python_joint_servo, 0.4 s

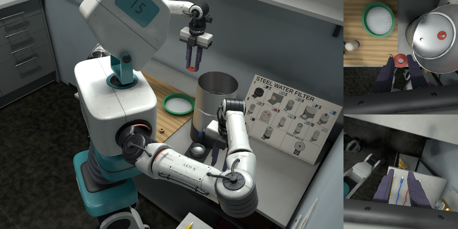R joints 129 63 -115 130 -70 88 -151, 331 -253 273, 0 0 -100, 54 -84 0, 32. L joints 122 41 -99 95 -65 100 90, 446 203 377, -1 1 -100, 59 -81 -1, 31. Torso joints 382. Base. Camera -148 -803 1119, 34 67 -66, 91 -41 5
right.servo_j([2.249, 1.103, -2.006, 2.264, -1.230, 1.533, -2.627])
right.gripper.move(0.032)
left.servo_j([2.131, 0.715, -1.733, 1.656, -1.132, 1.752, 1.578])
left.gripper.move(0.031)
torso.move(0.382)
base.move(0.000, 0.000, 0.000)

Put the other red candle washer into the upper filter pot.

right.servo_j([2.247, 1.102, -2.006, 2.264, -1.231, 1.530, -2.627])
left.servo_j([2.051, 0.486, -1.737, 1.378, -1.170, 1.718, 1.320])
left.gripper.move(0.021)
torso.move(0.383)
